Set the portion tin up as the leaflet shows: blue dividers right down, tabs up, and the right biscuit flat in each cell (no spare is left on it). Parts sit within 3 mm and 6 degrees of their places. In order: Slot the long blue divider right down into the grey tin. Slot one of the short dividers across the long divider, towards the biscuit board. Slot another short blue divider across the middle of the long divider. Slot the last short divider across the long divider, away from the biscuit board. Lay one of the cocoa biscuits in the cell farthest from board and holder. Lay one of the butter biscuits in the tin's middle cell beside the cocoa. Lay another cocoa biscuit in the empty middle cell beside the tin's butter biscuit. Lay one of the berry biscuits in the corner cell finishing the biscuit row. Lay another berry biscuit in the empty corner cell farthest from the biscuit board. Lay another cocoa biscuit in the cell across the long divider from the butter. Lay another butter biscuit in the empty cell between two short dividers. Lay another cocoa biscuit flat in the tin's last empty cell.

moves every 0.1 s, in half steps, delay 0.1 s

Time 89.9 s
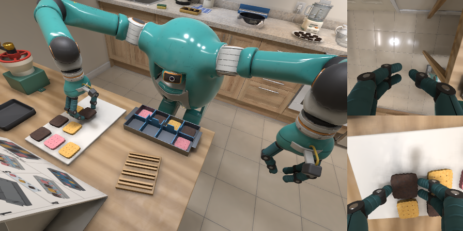C543 R426611373499600499456499410046t500468645i512530646m488531646e389546438 L570586305510599496409510541012t500515645i512486646m488486646e615547357

R586476478500450500500e535482449
R596486475500442500500
R596492475500442500500
R598496475500442498500
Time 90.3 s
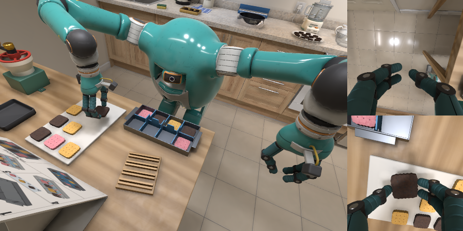C543 R443605369499600499489499401046t500468645i512530646m488531646e396542428 L570586305510599496409510541012t500515645i512486646m488486646e615548357

R598500475500444498500
R598500475500444498500e561500438
R598500475500442500500
R598500475500442500500
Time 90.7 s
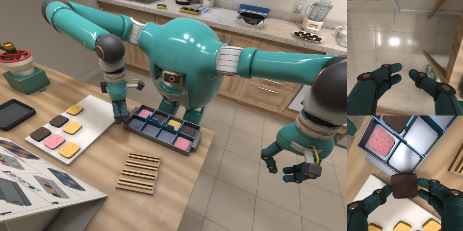C543 R464605363501600499531499405046t500468645i512530646m488531646e408543414 L570586305510599496409510541012t500515645i512486646m488486646e615548357

R596500473500444498500
R596500473498444498500e574508453
R596500475498444498500e580506456
R588502478500446500500e577510463
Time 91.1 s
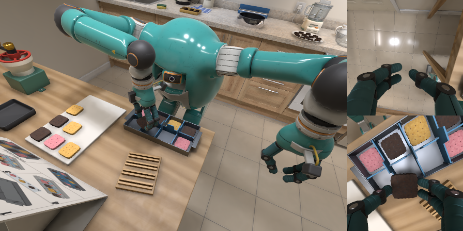C543 R485605358501600499568499427046t500468645i512530646m488531646e423545402 L570586305510599496409511541012t500515645i512486646m488486646e615548357

R577504481500452500500e566512472
R549512487498464498500
R524518494498476498500
R506514497500488500500
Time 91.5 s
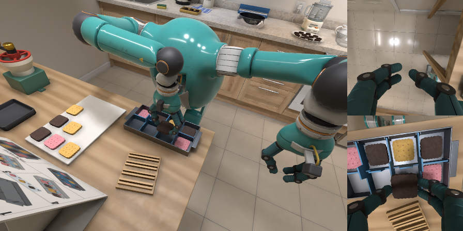C543 R501606354501600500589499454046t500468645i512530646m488531646e437547395 L570586305510599496409510541012t500515645i512486646m488486646e615548357

R502506500500496500500
R500500500
hold
R498500500
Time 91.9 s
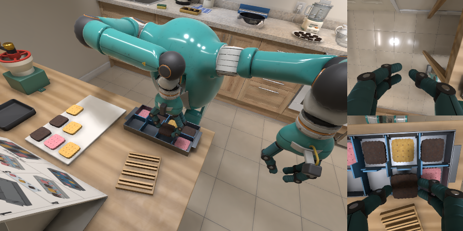C543 R502608354502600500591498459046t500468645i512530646m488531646e438549394 L570586305510599496409510541012t500515645i512486646m488486646e615548357

R500508500498504500500
R500516500498506500500
R500520500
R500520500
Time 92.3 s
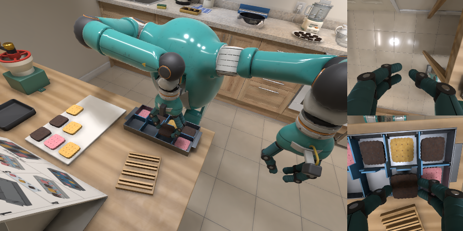C543 R502609354501600499590498457046t500468645i512530646m488531646e438549394 L570586305510599496409510541012t500515645i512486646m488486646e615548357

R500514500
hold
hold
hold
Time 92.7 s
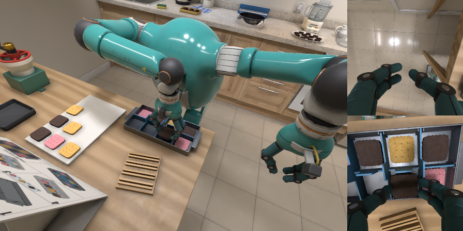C543 R502612354502600499590498457046t500468645i512530646m488531646e437551394 L570586305510599496409510541012t500515645i512486646m488486646e615548357

Rt500492500i500506500m500506500
Rt500491501i500507501m500507501
Rt500490501i500507501m500507501
Rt500494500i500506500m500506500
Rt500499500
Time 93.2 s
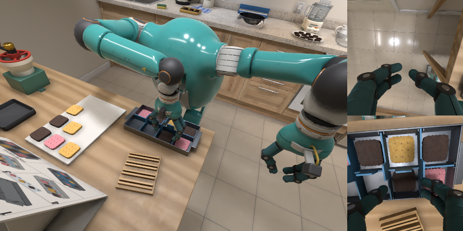C543 R502612354502600499590498457062t500458646i512537647m488537647e437551394 L570586305510599496409510541012t500515645i512486646m488486646e615548357

Rt500502500m500502500
Rt500502500
hold
hold
R500484500t500504500i500496500m500496500
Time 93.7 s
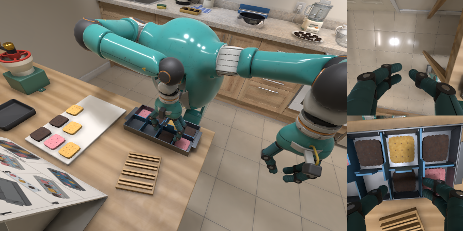C543 R502612354502600499590498457064t500459646i512540646m488540647e437551394 L570586305510599496409510541012t500515645i512486646m488486646e615548357

R498470498500502500500t500503500i500498500m500498500
R480460500500510500500t500506499i500495500m500495499
R456462502500522500500t500501500i500499500m500499500
R426476503500536500500t500504500i500496500m500496500e444478527
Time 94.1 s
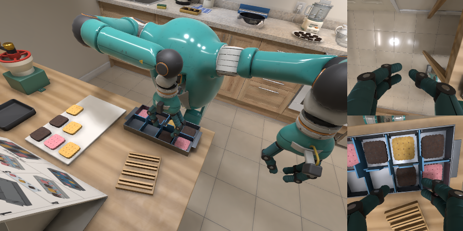C543 R499606354501600498588498452056t500464645i512536646m488536647e436548395 L570586305510599496409510541012t500515645i512486646m488486646e615548357

R402494505502548500500t500500501i500499500m500499500e429484535
R392502506502554500500t500499500
R392504506500554500500t500499500
R392502506500554500500
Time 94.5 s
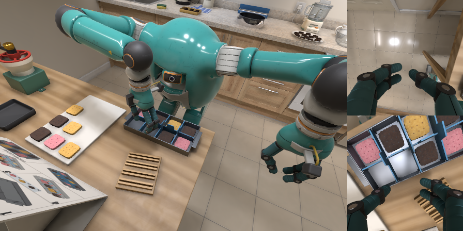C543 R479604355501600498566498425054t500464646i512535647m488535647e422545402 L570586305510599496409510541012t500515645i512486646m488486646e615548357

R392502506502554500500
R392502506502554502500e442496549
R392504504500552502500e448492551
R392502504500552500500
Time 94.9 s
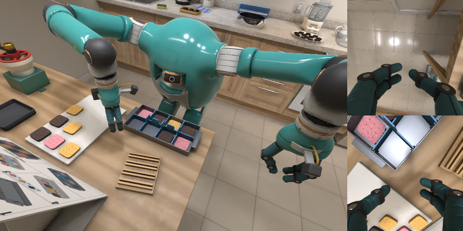C543 R455605356501600498531498405054t500464646i512535647m488535647e408545412 L570586305510599496409510541012t500515645i512486646m488486646e615548357

R392502506502554500500
R392502506502554502500
R394502504500552502500
R404504503500548502500e473502537
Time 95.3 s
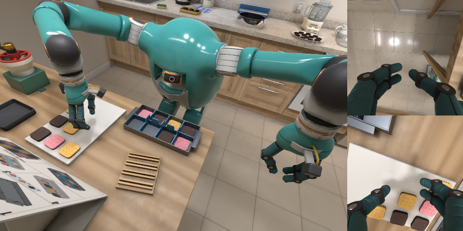C543 R432605357500600499492499400054t500464646i512535647m488535647e398546423 L570586305510599496409510541012t500515645i512486646m488486646e615548357

R418508504500544500500e480502528
R448516503500534500500e488504517
R476524502500522502500
R494514499500510502500
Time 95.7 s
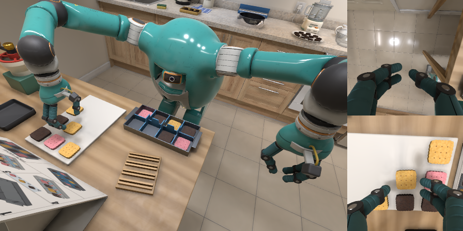C543 R417608357500600499463499407054t500464646i512535647m488535647e393547429 L570586305510599496409510541012t500515645i512486646m488486646e615548357

R500506500500504500500
hold
hold
R502510500500496500500
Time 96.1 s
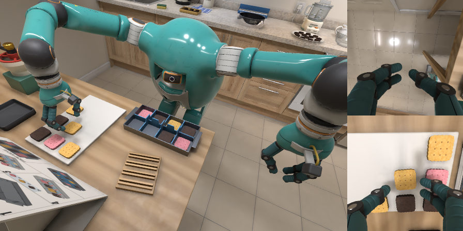C543 R417609357500600499460499408054t500464646i512535647m488535647e393548429 L570586305510599496409510541012t500515645i512486646m488486646e615548357

R502520500498494500500
R502528500498494500500
R500528500500496502500
R500526500
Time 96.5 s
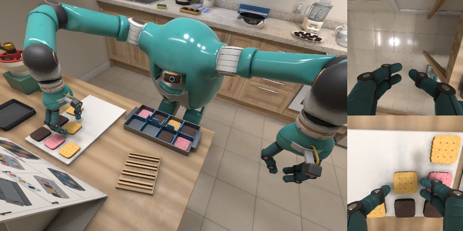C543 R417613357500600498464498407054t500464646i512535647m488535647e392549429 L570586305510599496409510541012t500515645i512486646m488486646e615548357

R500522500
R500512500
hold
hold
Rt500504500i500496500m500496500
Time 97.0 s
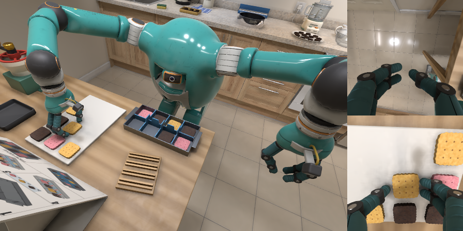C543 R417616357499600499464499407054t500464646i512535647m488535647e392551428 L570586305510599496409510541012t500515645i512486646m488486646e615548357

Rt500505500i500495500m500495500
R500506500m500495500
Rt500505500i500495500m500495500
Rt500501500i500495500m500495500
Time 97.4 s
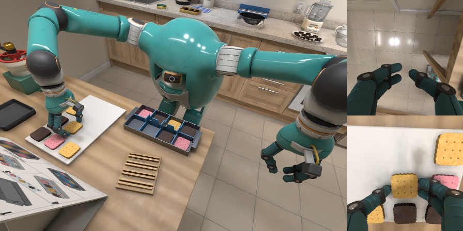C543 R417616357499600499464499407048t500466646i512531647m488531647e392551428 L570586305510599496409510541012t500515645i512486646m488486646e615548357

Ri500499500m500499500
Rt500505499i500498499m500498499
Rt500509498i500496499m500496499
Rt500511498i500494499m500494499
hold
R500502498m500493499
R500488498i500494499
R502470500500498500500
R520454500498486500500
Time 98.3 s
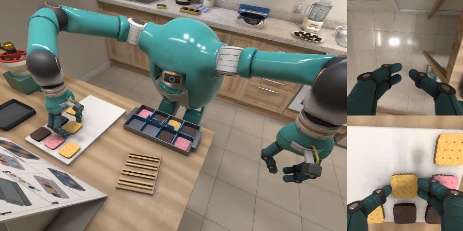C543 R417616357499600499464499407046t500467645i512530646m488530647e392551428 L570586305510599496409510541012t500515645i512486646m488486646e615548357

R546450502498472500500
R573460503500456500500e520476482
R591474504502446500500e526480474
R599488505502440500500e531486465
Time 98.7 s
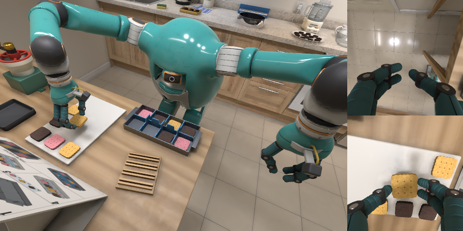C543 R426606358499600498483498402046t500467645i512530646m488530647e395546427 L570586305510599496409510541012t500515645i512486646m488486646e615548357

R601496505500440498500
R601498505500440498500
R601498503500440500500
R601500503500440500500
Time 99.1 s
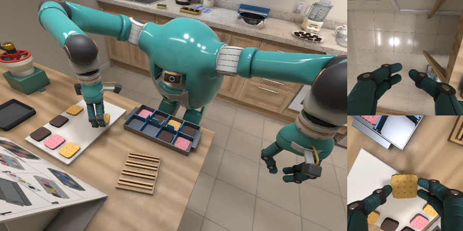C543 R448605359500600498527498404046t500467645i512530646m488530647e401545419 L570586305510599496409510541012t500515645i512486646m488486646e615548357

R601500505500440500500
R601500505500440498500e552498457
R599500503500442498500e558498456
R593502504500444500500e558502458
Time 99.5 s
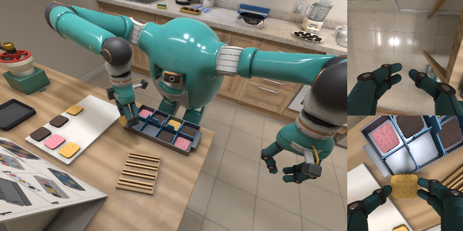C543 R470605360501600498566498425046t500467645i512530646m488530647e412545409 L570586305510599496409510541012t500515645i512486646m488486646e615548357

R583502504500448500500e553504465
R555512503500460500500
R526520502500474498500
R508514499500488498500
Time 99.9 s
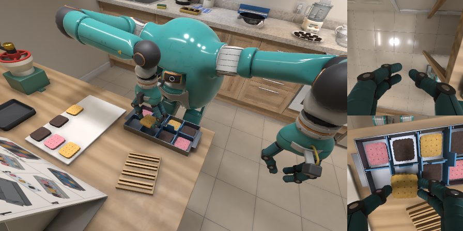C543 R486606360501600499589499454046t500467645i512530646m488530647e423546402 L570586305510599496409510541012t500515645i512486646m488486646e615548357

hold
R500500500500500500500
hold
R498502500
R500510498500498500500
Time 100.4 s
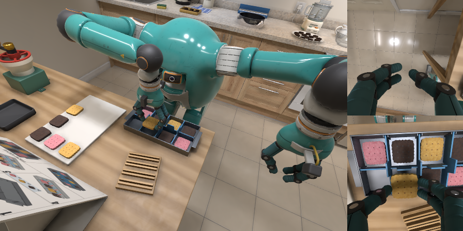C543 R488608360501600499591498460046t500467645i512530646m488530647e423547401 L570586305510599496409510541012t500515645i512486646m488486646e615548357

R500520498
R502524500
R500520500
R500512500
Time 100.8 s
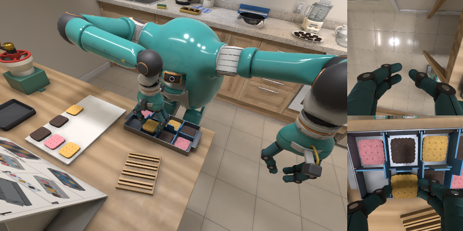C543 R488612360501600499592498460046t500467645i512530646m488530647e423549400 L570586305510599496409510541012t500515645i512486646m488486646e615548357

hold
hold
hold
Rt500492500i500506500m500506500
Rt500491501i500507501m500507501
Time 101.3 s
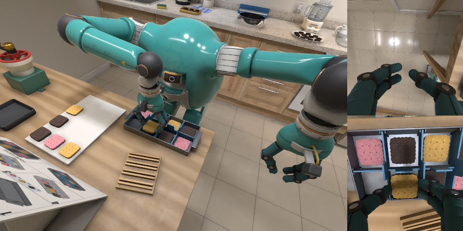C543 R488613360501600499592498460046t500467645i512530646m488530647e423550400 L570586305510599496409510541012t500515645i512486646m488486646e615548357

Rt500490501i500507501m500507501
Rt500495500i500506500m500507501
Rt500500499i500505499m500506500
Rt500502499i500502499m500504499
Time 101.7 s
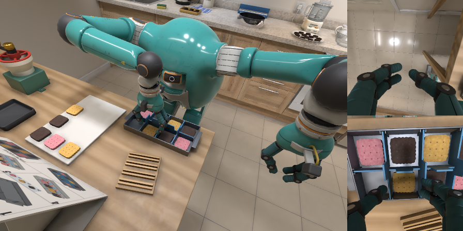C543 R488612360502600499592498460062t500458646i512537647m488536647e423550400 L570586305510599496409510541012t500515645i512486646m488486646e615548357

Rt500502500m500502499
hold
hold
R500484500t500501500i500499500m500499500
R496470500t500505500i500497500m500496500
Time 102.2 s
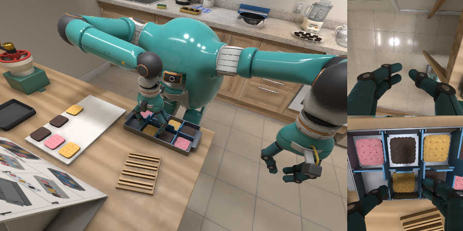C543 R488613360501600499592498460063t500460646i512539646m488540647e423550400 L570586305510599496409510541012t500515645i512486646m488486646e615548357

R480460500t500503500m500497500
R456462500t500502500
R426476503t500506499i500495500m500495500e453484534
R402492505t500502500i500499500m500499500
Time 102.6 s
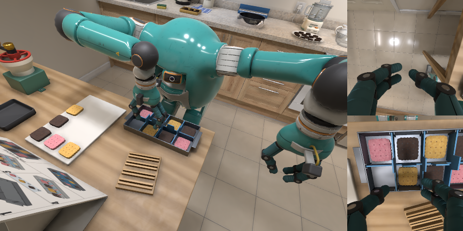C543 R483605360501600499592498460057t500463646i512537646m488537647e420547403 L570586305510599496409510541012t500515645i512486646m488486646e615548357

R392500504502498500500t500505500i500496500m500496500
R390502504t500498500i500500501m500501500
R392502504
R392500504t500497500i500501500m500501500
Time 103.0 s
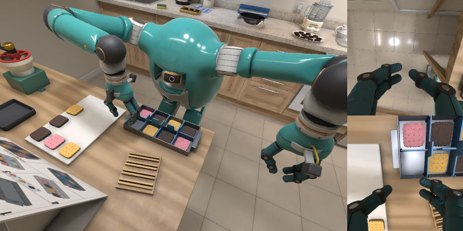C543 R461604361502600499592498461050t500467645i512534646m488534647e405548413 L570586305510599496409510541012t500515645i512486646m488486646e615548357

R392500504e455502552
R392500504
R392502504
R392502504
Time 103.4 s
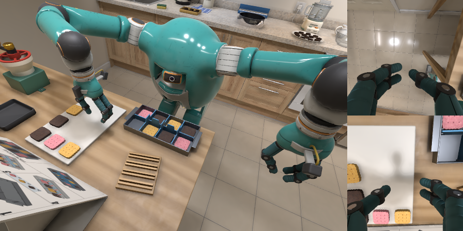C543 R438604362502600499592498461054t500464645i512535647m488535647e395550425 L570586305510599496409510541012t500515645i512486646m488486646e615547357

R392502504
R394502504
R402504503500500502500e484504528
R418506502e490500521
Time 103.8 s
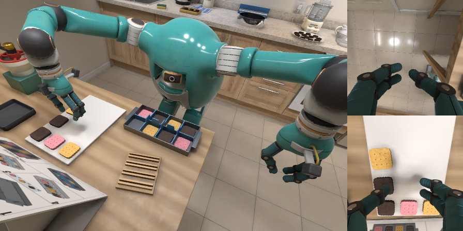C543 R414605363502600499592498461054t500464645i512535647m488535647e389553434 L570586305510599496409510541012t500515645i512486646m488486646e615548357

R448514501
R478522500
R494518501
hold
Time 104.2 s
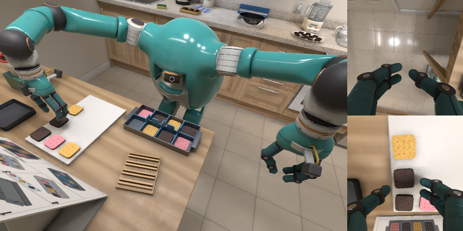C543 R402608363501600499592499461054t500464645i512535647m488535647e387554437 L570586305510599496409510541012t500515645i512486646m488486646e615548357

hold
R500510502
R498520502500498500500
R498528502
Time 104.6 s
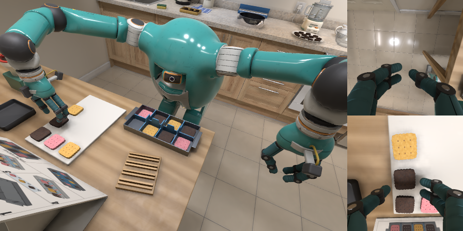C543 R402609363501600499592499461054t500464645i512535647m488535647e387555437 L570586305510599496409510541012t500515645i512486646m488486646e615548357

R500530500500498500500
R500528500
R500522500
R500512502
